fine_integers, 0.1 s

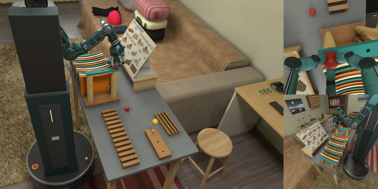R 48 -418 1066, -1 5 -100, 53 85 4, 23, tips 0 -20 151, 18 10 151, -17 10 151. Base. Camera -1256 -129 2014, 70 -27 -66, -26 -96 11
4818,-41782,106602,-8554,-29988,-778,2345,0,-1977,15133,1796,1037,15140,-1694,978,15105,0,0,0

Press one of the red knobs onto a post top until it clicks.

4834,-41811,107070,-8551,-30013,-755,878,0,123,14033,-904,-463,13440,906,-522,13405,0,0,1
